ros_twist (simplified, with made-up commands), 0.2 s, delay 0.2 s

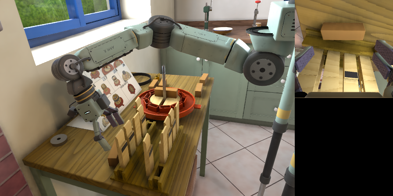R 645 273 861, -38 -9 -92, 25 -97 0, 114. Base. Camera 329 721 1259, 35 -82 -46, -93 -36 -7

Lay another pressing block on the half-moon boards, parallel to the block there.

twist: {linear: {x: -0.001, y: 0.002, z: -0.003}, angular: {x: 0.00, y: 0.00, z: 0.00}}
gripper: {position: 0.114}
cmd_vel: {linear: {x: 0.000, y: 0.000}, angular: {z: 0.00}}
